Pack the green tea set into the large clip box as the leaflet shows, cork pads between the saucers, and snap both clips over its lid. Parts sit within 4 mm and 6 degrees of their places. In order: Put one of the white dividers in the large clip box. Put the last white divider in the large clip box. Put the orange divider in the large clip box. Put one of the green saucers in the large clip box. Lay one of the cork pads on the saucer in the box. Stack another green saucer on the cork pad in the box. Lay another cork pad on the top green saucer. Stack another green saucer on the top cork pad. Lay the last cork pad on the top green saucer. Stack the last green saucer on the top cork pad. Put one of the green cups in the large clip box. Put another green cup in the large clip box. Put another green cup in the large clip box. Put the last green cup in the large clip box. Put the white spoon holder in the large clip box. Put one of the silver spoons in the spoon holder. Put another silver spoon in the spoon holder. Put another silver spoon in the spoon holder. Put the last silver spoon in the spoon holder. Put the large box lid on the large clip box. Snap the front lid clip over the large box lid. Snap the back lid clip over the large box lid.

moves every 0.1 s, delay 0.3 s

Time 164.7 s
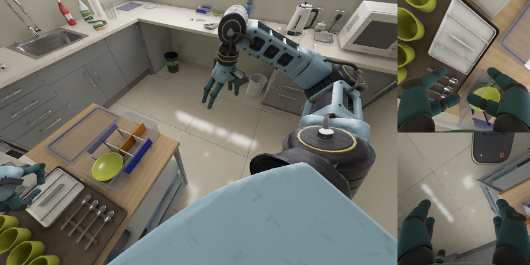C557 R520588349500600500417500444112t519434631i519566631m481566631r481434631e588557323 L372613266496599510498490600071t518549631i519462631m481487606r481513606e384559185

L466507472501531506500
L467507472501531506500
L467508472501531506500
L467508472500532506500
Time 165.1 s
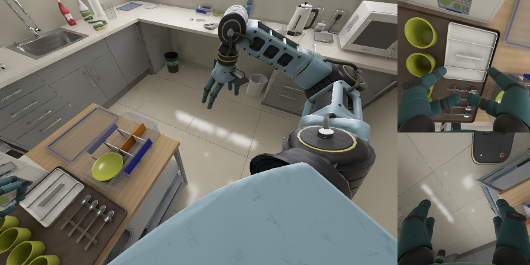C557 R520588350500600500417500444112t519434631i519566631m481566631r481434631e588557323 L361615257495599513536490593071t518549631i519462631m481487606r481513606e386556177

L467508472500532507500
L467507472500531507500
L469507474500529507500
L472506476500526506500
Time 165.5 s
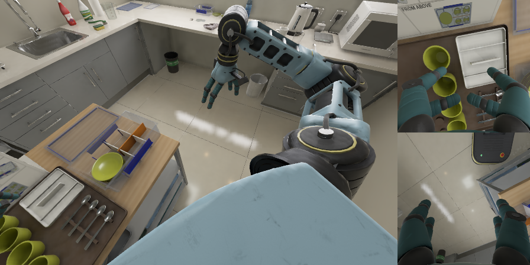C557 R520588350500600500417500444112t519434631i519566631m481566631r481434631e588558323 L349618248493599516568493573071t518549631i519462631m481487605r481513606e388554172

L478505481500521505500
L485503486500515504500
L492502492
hold
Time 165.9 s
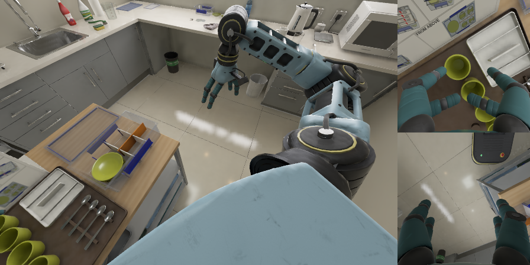C557 R520588350500600500417500444112t519434631i519566631m481566631r481434631e588558323 L339620240492598518587498549071t518549631i519462631m481487605r481513606e389553170

L500500499500501501500
hold
hold
hold
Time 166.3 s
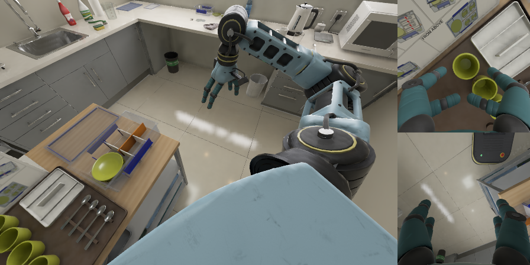C557 R520588350500600500417500444112t519434631i519566631m481566631r481434631e588558323 L337621238491598519591500542071t518549631i519462631m481487605r481513606e389553169

hold
L501499500
hold
hold
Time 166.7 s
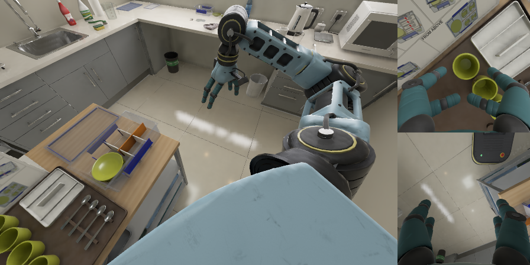C557 R520588350500600500417500444112t519434631i519566631m481566631r481434631e588558323 L337621238491598519591500542071t518549631i519462631m481487605r481513606e390552169

L501505500
L501513500
L501521499
L501526499
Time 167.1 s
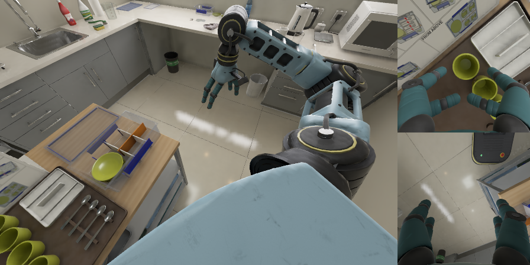C557 R520588350500600500417500444112t519434631i519566631m481566631r481434631e588558323 L337621238491598519591500542071t518549631i519462631m481487605r481513606e389553169

L501524499
L501518499
L502510499
hold
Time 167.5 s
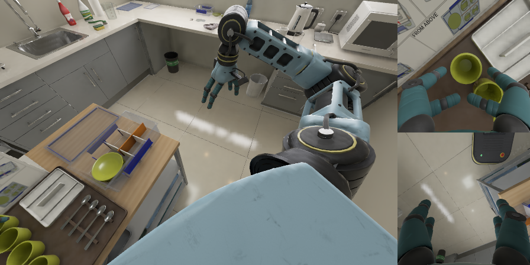C557 R520588350500600500417500444112t519434631i519566631m481566631r481434631e588557323 L337629238491598518591500542071t518549631i519462631m481487605r481513606e389554171

hold
L501500499
hold
hold
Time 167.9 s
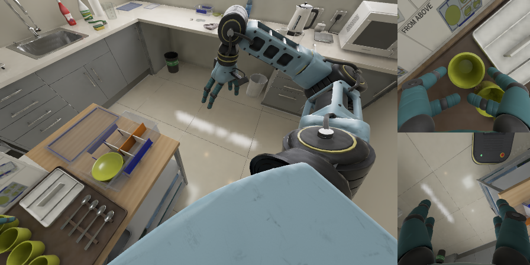C557 R520588350500600500417500444112t519434631i519566631m481566631r481434631e588558323 L338632238491598518591500542071t518549631i519462631m481487605r481513606e389555171

Lt500493500i500507500
hold
hold
Lt500497500
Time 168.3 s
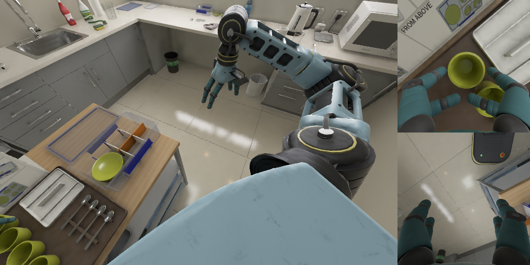C557 R520588350500600500417500444112t519434631i519566631m481566631r481434631e588557323 L338632238491598518591500542068t518547631i519463631m481487605r481513606e389555171

Lt500496501i500505500
Lt500495501i500507501
Lt500494501i500508501
Lt501493500i500510500
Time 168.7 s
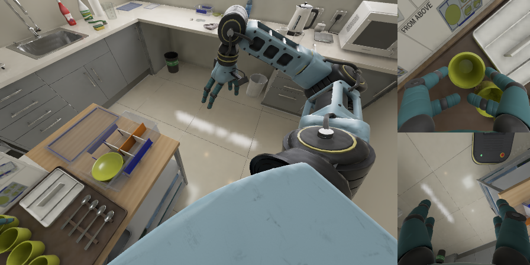C557 R520588350500600500417500444112t519434631i519566631m481566631r481434631e588557323 L338632238491598518591500542060t518543631i519467631m481487605r481513606e389555171

Li500511499
Lt500493499i500512497
hold
hold
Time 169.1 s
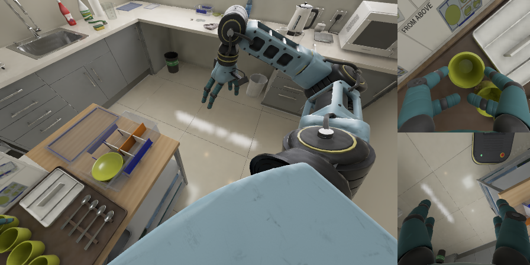C557 R520588350500600500417500444112t519434631i519566631m481566631r481434631e588558323 L337632238491598519591500542058t519542632i519467632m481487605r481513606e389555171

L501494500
L501486500
L501473500
L502461500
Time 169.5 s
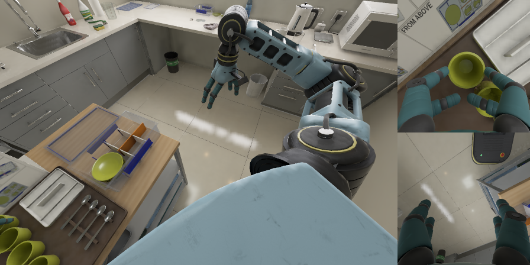C557 R520588350500600500417500444112t519434631i519566631m481566631r481434631e588558323 L338632238491598518591500542058t519542631i519468632m481487605r481513606e389555171

L506449505500503500500
L514445512499507500500
L530455528498514500500
L544469543497520500500
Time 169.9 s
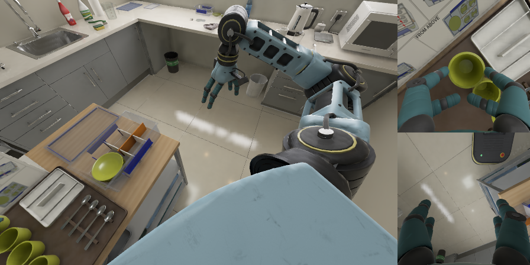C557 R521588350500600500417500444112t519434631i519566631m481566631r481434631e588557323 L338621239491598519591500542058t519542631i519468632m481487605r481513606e390552169

L554480554497525499500
L559485558497527499500e485512535
L561488559498528499500
L561489558498528500500
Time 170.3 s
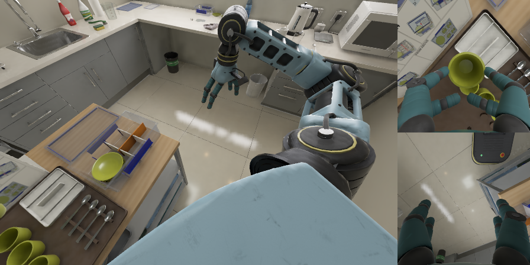C556 R520588350500600500417500444112t519434631i519566631m481566631r481434631e588558324 L350608251494598517597502523058t519542631i519468632m481487605r481513606e388554173

L561492558499528500500
L561495559499528499500
L561497559500528499500
L561499559500528498500
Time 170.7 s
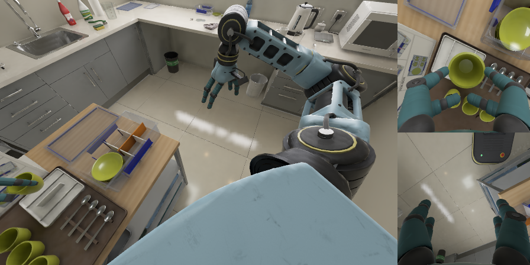C557 R520588349500600500417500444112t519434631i519566631m481566631r481434631e588557323 L370605271500599515599501490058t519542631i519468632m481487605r481513606e383558188

L561500558500528498500
L561500558501527498500
L560500558502527499500
L560500559502528499500
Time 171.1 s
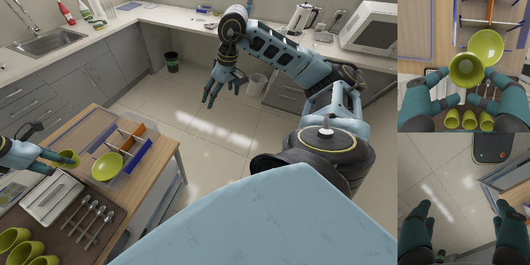C557 R521588349500600500417500444112t519434631i519566631m481566631r481434631e588557323 L390605292507599513591499458058t519542631i519468632m481487605r481513606e382562209

L561500558503528498500
L560501558503527498500
L557501554504526498500
L552501549504524498500
